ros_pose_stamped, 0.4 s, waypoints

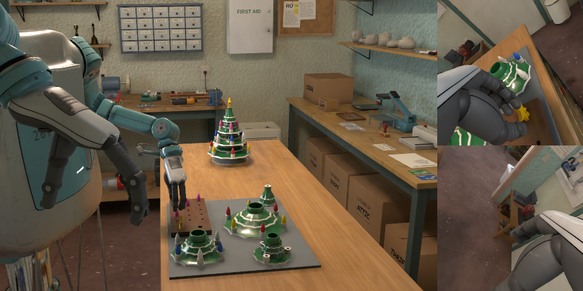R 429 -371 413, 0 0 -100, 100 0 0, 96, tips 15 -12 123, 21 106 124, 4 106 125. L 230 357 88, 0 0 -100, -65 76 0, 20, tips 15 -29 125, 24 -64 125, 7 -64 125. Base. Camera 707 -797 619, -28 92 -28, 96 28 -2
right_pose: {position: {x: 0.4288, y: -0.3708, z: 0.4131}, orientation: {x: -0.707, y: -0.708, z: 0.000, w: 0.000}}
right_gripper: {position: 0.0960}
right_thumb: {thumb_x: 0.0150, thumb_y: -0.0120, thumb_z: 0.1231}
right_index: {index_x: 0.0212, index_y: 0.1056, index_z: 0.1243}
right_middle: {middle_x: 0.0040, middle_y: 0.1063, middle_z: 0.1253}
left_pose: {position: {x: 0.2297, y: 0.3573, z: 0.0883}, orientation: {x: -0.348, y: 0.937, z: 0.001, w: 0.003}}
left_gripper: {position: 0.0199}
left_thumb: {thumb_x: 0.0152, thumb_y: -0.0291, thumb_z: 0.1246}
left_index: {index_x: 0.0241, index_y: -0.0639, index_z: 0.1255}
left_middle: {middle_x: 0.0067, middle_y: -0.0641, middle_z: 0.1250}
base: {forward: 0.0000, left: 0.0000, turn_left: 0.000}

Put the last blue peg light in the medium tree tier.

right_pose: {position: {x: 0.4293, y: -0.3709, z: 0.4130}, orientation: {x: -0.707, y: -0.707, z: 0.000, w: 0.000}}
left_pose: {position: {x: 0.1891, y: 0.4601, z: 0.0783}, orientation: {x: -0.573, y: 0.820, z: 0.001, w: 0.001}}
left_gripper: {position: 0.0203}
left_thumb: {thumb_x: 0.0151, thumb_y: -0.0289, thumb_z: 0.1246}
left_index: {index_x: 0.0241, index_y: -0.0637, index_z: 0.1255}
left_middle: {middle_x: 0.0067, middle_y: -0.0642, middle_z: 0.1250}
base: {forward: 0.0002, left: -0.0007, turn_left: 0.000}
